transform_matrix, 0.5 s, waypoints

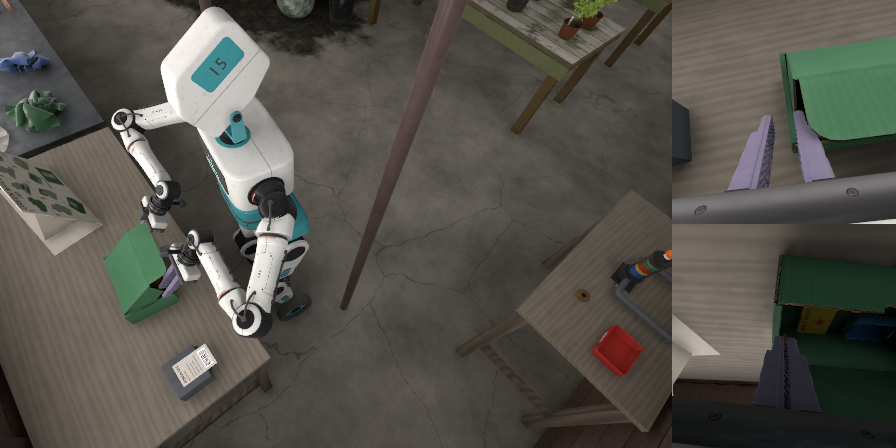R 465 -67 113, 66 2 -75, 1 100 4, 2. L 434 173 146, 63 0 -77, 1 -100 1, 24. Base. Camera 278 771 1329, -34 -39 -85, -85 52 10
right matrix: -0.750 0.013 0.661 0.465 0.037 0.999 0.022 -0.067 -0.660 0.041 -0.750 0.113; gripper: 0.002
left matrix: 0.775 0.014 0.632 0.434 0.019 -1.000 -0.002 0.173 0.632 0.013 -0.775 0.146; gripper: 0.024
base: 0.000 0.000 0.000

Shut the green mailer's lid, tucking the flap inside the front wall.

right matrix: -0.757 0.016 0.653 0.466 0.037 0.999 0.018 -0.067 -0.652 0.038 -0.757 0.112; gripper: 0.004
left matrix: 0.827 -0.395 0.400 0.445 -0.416 -0.909 -0.038 0.188 0.379 -0.135 -0.916 0.212; gripper: 0.052
